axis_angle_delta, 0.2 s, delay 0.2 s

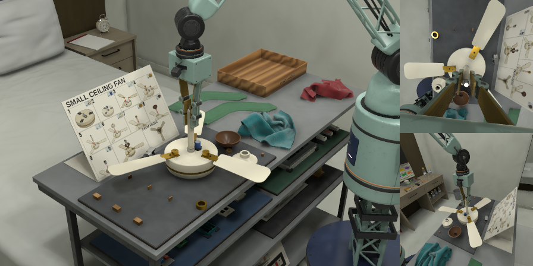R 735 156 1008, 0 0 -100, 75 -66 0, 21. Base. Camera 627 1719 1885, 4 -86 -51, -100 -5 0

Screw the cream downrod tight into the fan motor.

rotation: 0.00 -0.01 -1.00 37.5; gripper: 1.5
base: 0.0 0.0 0.0
